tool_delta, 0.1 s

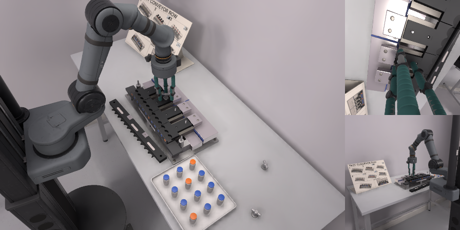R -17 820 834, 4 100 0, 1 0 -100, 44. Base. Camera 1746, 1 75 66, 100 -1 0

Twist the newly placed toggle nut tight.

R500499500500499500501 B500500500
